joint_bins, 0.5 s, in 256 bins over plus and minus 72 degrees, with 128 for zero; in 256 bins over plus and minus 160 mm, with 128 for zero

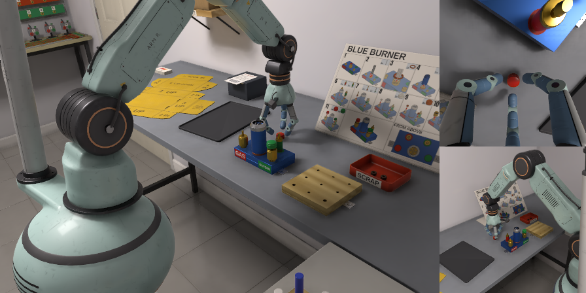R joints 8 37 91 1 45 -88, 526 -78 894, -1 0 -100, 19 98 0, 40, tips 0 -28 147, 25 14 147, -25 14 147. Torso joints 276. Base. Camera -367 -664 1404, 64 61 -46, 65 -75 -9

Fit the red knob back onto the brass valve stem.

128 130 128 129 126 127 72 128 128 128 128 128 128 128 128 128 128 128 128 128
